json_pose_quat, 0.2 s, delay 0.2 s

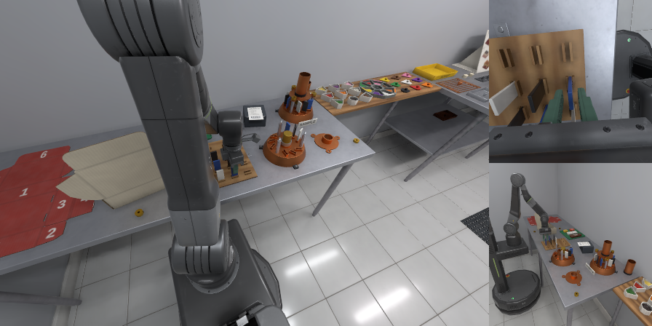R 332 -195 68, 0 0 -100, -99 11 0, 22. Base. Head -26 49. Camera -100 -34 636, 59 -28 -76, -43 -90 0
{"arm": {"position": [0.332, -0.195, 0.068], "rotation": [0.002, -0.667, 0.745, 0.001], "gripper": 0.022}, "base": [0.000, 0.000, 0.000], "head": [-0.450, 0.863]}

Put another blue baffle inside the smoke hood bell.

{"arm": {"position": [0.332, -0.196, 0.067], "gripper": 0.006}}
